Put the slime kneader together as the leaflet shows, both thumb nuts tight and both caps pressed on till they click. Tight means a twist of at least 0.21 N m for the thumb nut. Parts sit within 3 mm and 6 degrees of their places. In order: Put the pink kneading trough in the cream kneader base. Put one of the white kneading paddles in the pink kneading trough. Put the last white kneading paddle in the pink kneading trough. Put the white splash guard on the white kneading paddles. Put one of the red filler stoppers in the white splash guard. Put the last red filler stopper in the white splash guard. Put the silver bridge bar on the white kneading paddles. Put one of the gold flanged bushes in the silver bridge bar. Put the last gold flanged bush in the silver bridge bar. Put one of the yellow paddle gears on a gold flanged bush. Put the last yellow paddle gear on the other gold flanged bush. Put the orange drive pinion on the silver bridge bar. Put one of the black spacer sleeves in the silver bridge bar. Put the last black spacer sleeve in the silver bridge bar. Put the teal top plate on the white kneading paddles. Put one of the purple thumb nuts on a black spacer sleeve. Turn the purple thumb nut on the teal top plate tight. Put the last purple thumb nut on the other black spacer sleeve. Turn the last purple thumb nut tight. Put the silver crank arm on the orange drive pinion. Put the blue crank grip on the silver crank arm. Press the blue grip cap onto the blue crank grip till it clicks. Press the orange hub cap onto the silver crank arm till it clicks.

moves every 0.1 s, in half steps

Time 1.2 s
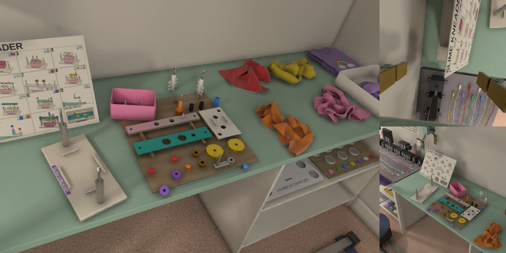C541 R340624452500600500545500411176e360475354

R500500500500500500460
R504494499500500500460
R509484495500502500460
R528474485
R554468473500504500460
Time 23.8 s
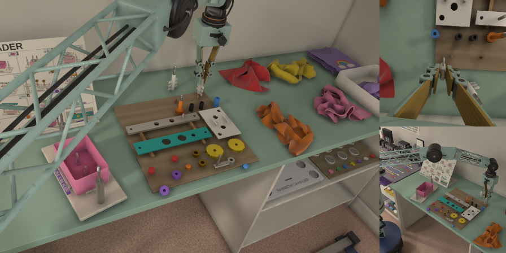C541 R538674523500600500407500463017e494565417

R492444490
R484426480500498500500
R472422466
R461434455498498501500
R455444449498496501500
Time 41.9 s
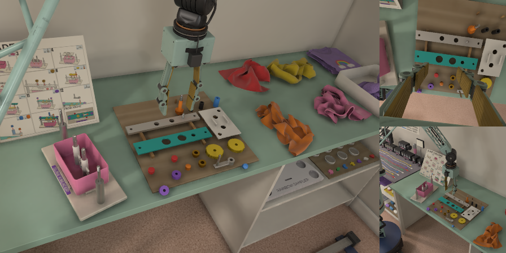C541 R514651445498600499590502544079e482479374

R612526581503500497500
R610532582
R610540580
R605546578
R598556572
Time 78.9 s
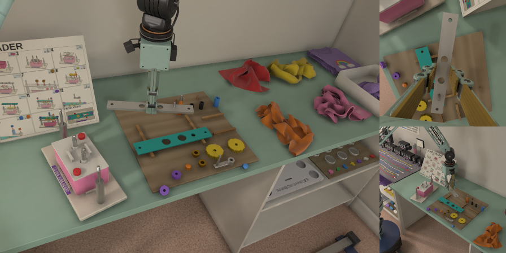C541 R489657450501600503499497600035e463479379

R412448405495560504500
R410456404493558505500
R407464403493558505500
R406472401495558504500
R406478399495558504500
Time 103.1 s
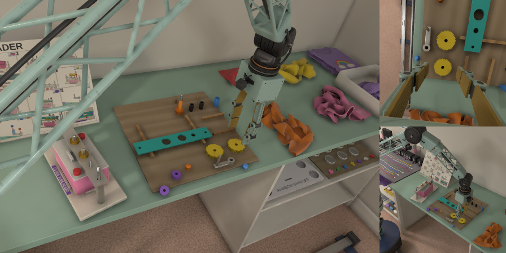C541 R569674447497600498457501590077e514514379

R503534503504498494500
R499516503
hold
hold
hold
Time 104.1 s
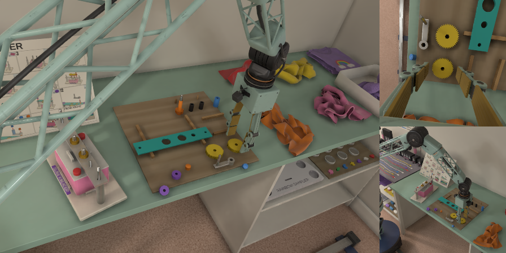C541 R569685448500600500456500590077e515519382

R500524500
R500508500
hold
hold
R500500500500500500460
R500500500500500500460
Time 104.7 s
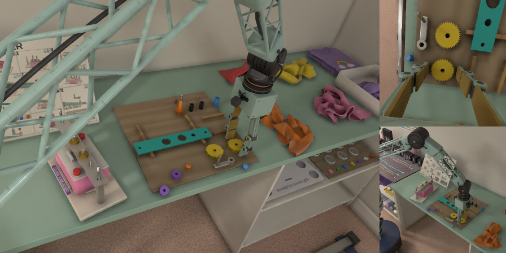C541 R569688448500600500456500590077e516521382

R500500500500500500460
hold
R500500500500500500460
R498500501500500500490
R500500500500500500490
R500500500500500500490
hold
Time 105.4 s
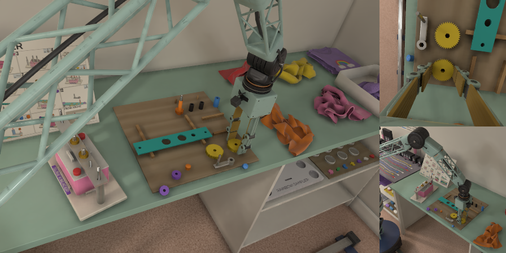C541 R569688448500600500456500590057e516521382

hold
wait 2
R500488500
R497472499
R490444497500504500500
R481424494500508500500
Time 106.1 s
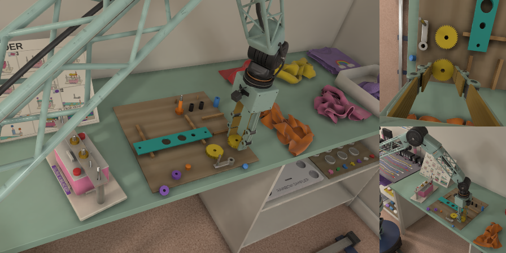C541 R568680447500600501458500591057e514517381

R456408487498516501500
R430406480498524501500
R408412471496530501500
R394424468497536503500
R386440464496538506500
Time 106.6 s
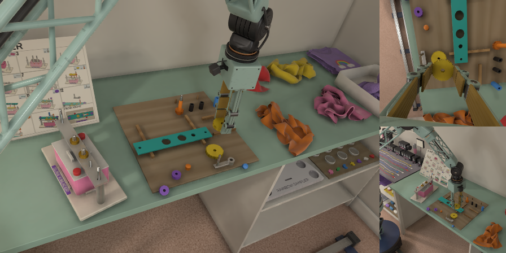C541 R548659441502600502482499598057e499493373

R381450464496540506500
R379458463496540506500
R375466464497540503500
R374472462497540503500
R374476462498540505500
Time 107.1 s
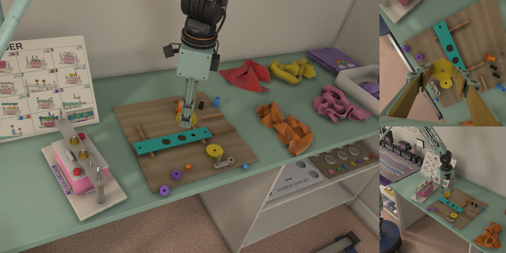C541 R516649432502600502518498598057e479475366

R374480462496538506500
R372484461496538506500
R372488461496540506500
R371492459498540505500
R372496461498540505500
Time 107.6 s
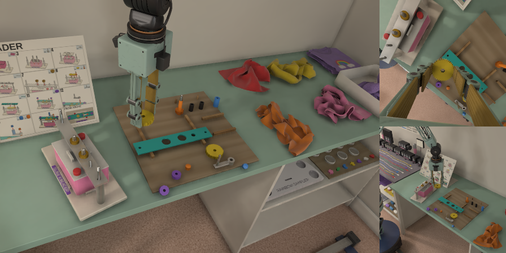C541 R484646422502600501551498586057e461464361

R370500462498540505500
R372504461498540505500
R372508461498538505500
R381512464498532505500
R394516468498524505500
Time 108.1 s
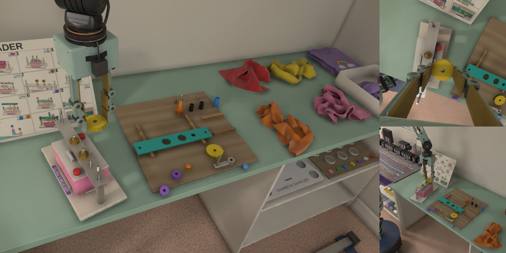C541 R452647413502600501575498566057e442458359

R415522475498516505500
R436528479498510505500
R463526488
R483522496500502504500
R496512500
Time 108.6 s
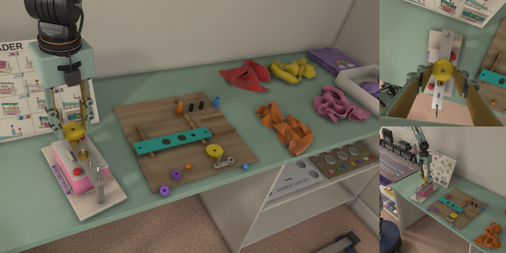C541 R441653409500600500580500560057e435460362

hold
R500500500
hold
hold
hold
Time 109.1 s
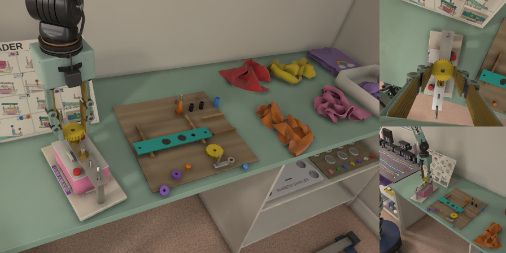C541 R441653409500600500580500560057e435460363

R500506500
R500512500
R500516500
R500516500
R500518500
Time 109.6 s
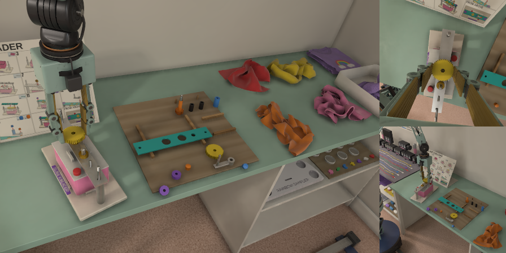C541 R441657409500600500580500560057e435462365

R500522500
R500520500
R500514500
R500506500
hold
hold
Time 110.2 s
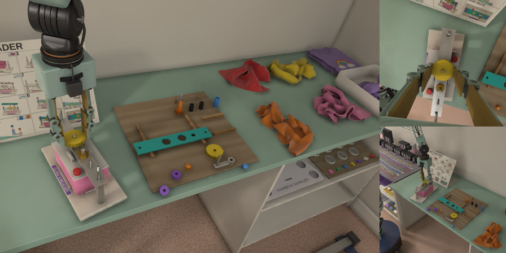C541 R441660409500600500580500560057e436464369

R500504500500500500512
hold
hold
hold
hold
hold
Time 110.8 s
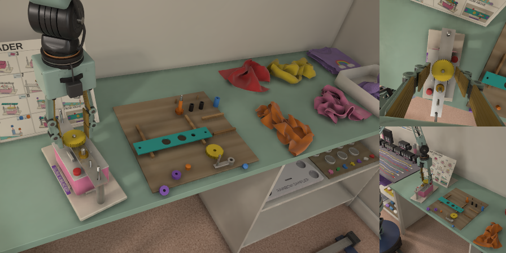C541 R441660409500600500580500560069e436465369

R500494500
R499482498
R502468499500500500509
R507460502
R527462509500504500500
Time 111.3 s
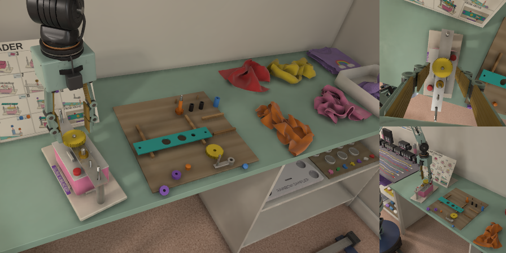C541 R442654410500600501580500560077e436461364

R555466515500508500500
R586474523498514501500
R609480529498518501500
R624486534499522498500
R629492534501524497500
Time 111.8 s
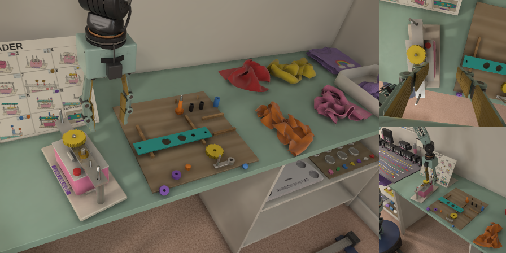C541 R467648416498600500588501548078e449460360

R629498534501524497500
R631504534500524496500
R631510534500524496500
R629514534500524496500
R629518534500524496500
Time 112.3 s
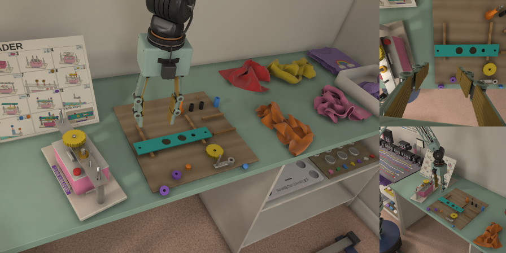C541 R500649425497600500596503528078e469468363

R628522533500524494500
R626528533502524493500
R624534534502524495500
R622546533502524495500
R619556532502524495500
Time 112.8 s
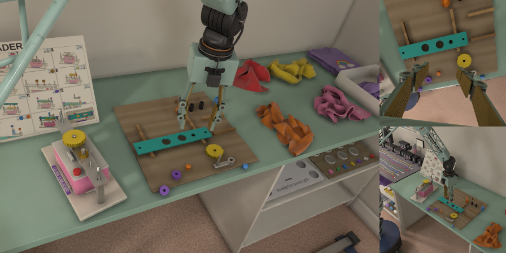C541 R531657433497600499600503507078e488482369

R605566528502522493500
R588574524502520493500
R562576517502516495500
R538570511504510494500
R517556506
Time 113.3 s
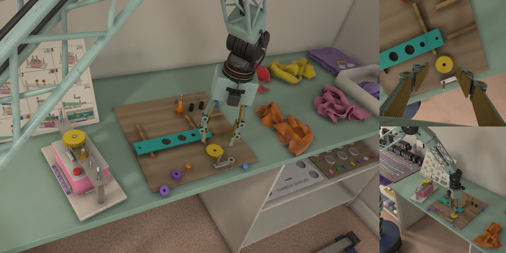C541 R549675437498600499600502493078e503500376

R505538502
R500522500
R500508500501500497500
hold
hold
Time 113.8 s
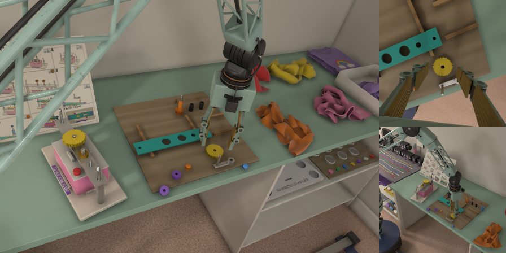C541 R549679437500600500600500493078e504503378

hold
R498508501
R498520501
R498534501
R500542500
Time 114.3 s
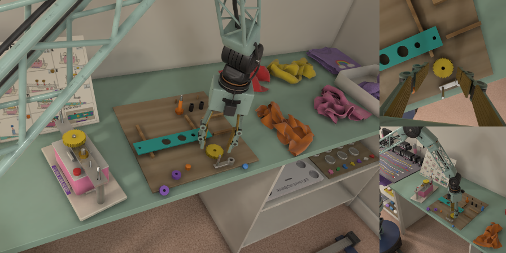C541 R549683437500600500600500493078e505505379

R500536500
R500524500
R500510500
hold
hold
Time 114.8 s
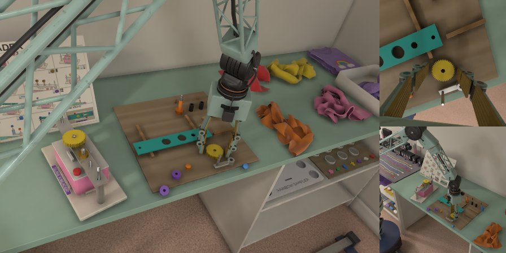C541 R549688437500600500600500493078e507509381

R500498500500500500460
R500500500500500500460
R500500500500500500460
hold
R500500500500500500460
R500500500500500500490
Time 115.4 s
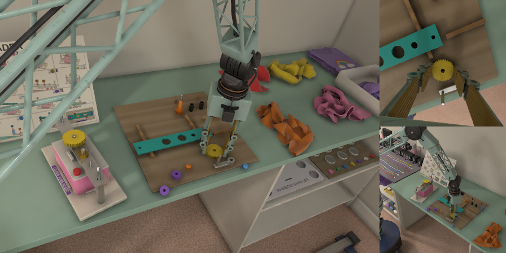C541 R549688437500600500600500493057e507509381

R500500500500500500490
R500500500500500500490
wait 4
R500488500
R498474501
R490448497500498500500
R479428491500494500500
R454412479500488500500
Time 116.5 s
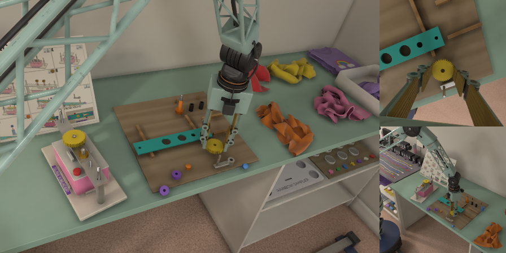C541 R547679437500600501600500495057e503501378

R428412470498482501500
R407422463496478501500
R394434459496476501500
R389448457495476504500
R386456454495474504500
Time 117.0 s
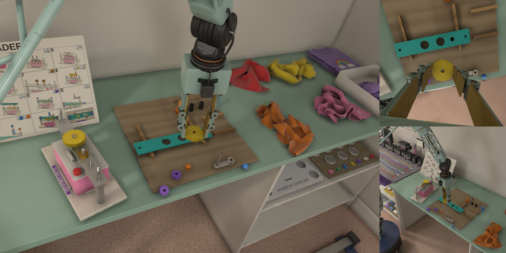C541 R524660427502600502599497514057e485479368

R383462452496474506500
R383468451496474506500
R381474451495476504500
R379478452497474503500
R379482452497474503500
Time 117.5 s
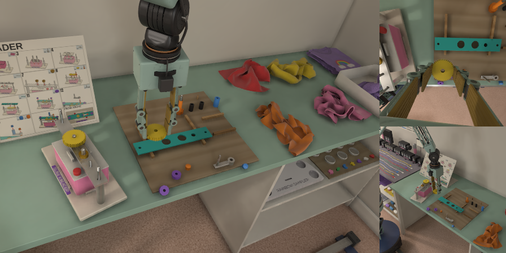C541 R494652415502600501593498536057e467465361

R378486450498474505500
R378492450496476506500
R381494451496476506500
R390498454496478506500
R401504461498480505500
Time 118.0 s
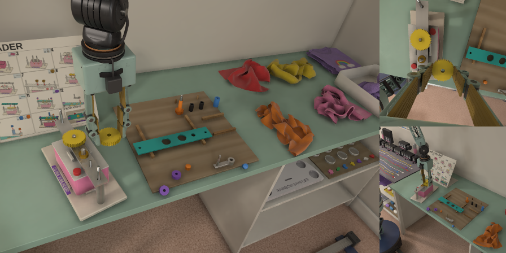C541 R464650403502600501584498555057e448457356

R421510468498486505500
R439514476497492503500
R464516484
R482516492
R496512500
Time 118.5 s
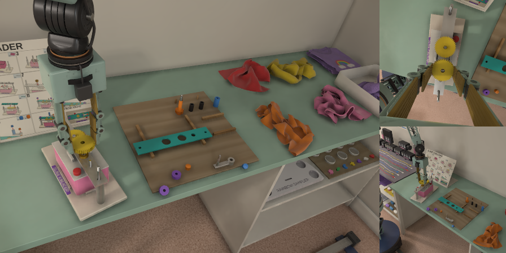C541 R450653397501600500580499560057e441457358

hold
R500500500501500502500
hold
R500500500
hold
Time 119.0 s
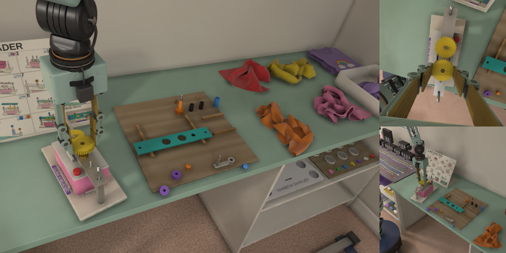C541 R450653398500600500580500560057e442458358

R500506500
R500510500
R500516500
R500516500
R500518500
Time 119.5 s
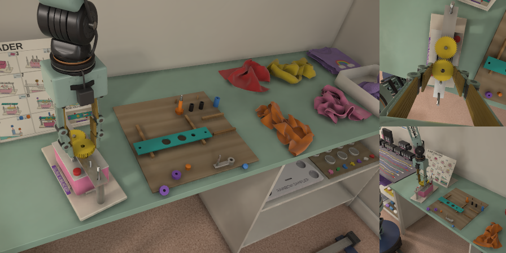C541 R450656398500600500580500560057e443460361

R500520500
R500520500
R500514500
hold
hold
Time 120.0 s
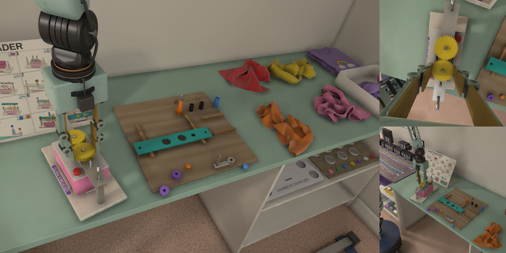C541 R450660398500600500580500560057e443462364

R500502500500500500512
hold
hold
hold
R500498500
